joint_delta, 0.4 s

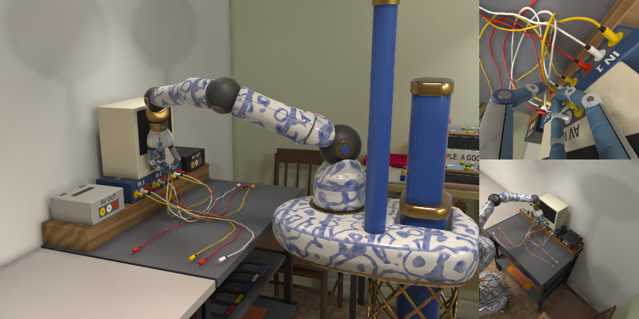R joints -26 63 -63 65 44 67 -28, 675 -87 164, 11 -25 -96, 99 3 11, 15, tips 0 -34 147, 6 -1 143, -7 -1 143. Torso joints 543. Base. Camera -211 1329 608, 38 -89 -25, -92 -39 -2

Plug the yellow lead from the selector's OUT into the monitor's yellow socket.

R514475519517520487467498t500500500i489499494m511499494 B500500500
